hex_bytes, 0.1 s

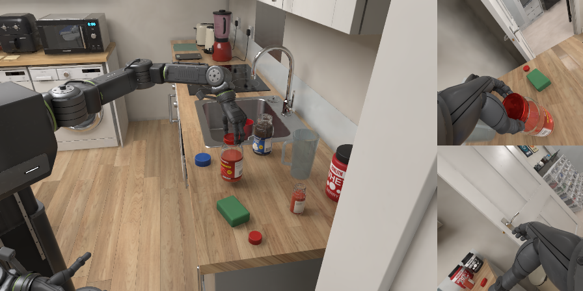R -248 538 395, 81 0 58, 58 0 -81, 81, tips 12 -18 100, 18 95 101, 3 95 102, -11 96 99, -24 93 82. L 43 490 877, 0 100 0, -54 0 84, 52, tips 12 -8 105, 20 -72 105, 5 -73 105, -9 -36 47, -18 -35 43. Camera 680, 0 51 86, 100 0 0

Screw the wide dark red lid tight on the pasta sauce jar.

8117858EB7C58028000008007E67F080080080080080080080080080080080080089C7A07C480180A752885800800800800800800800800800800800800800800800
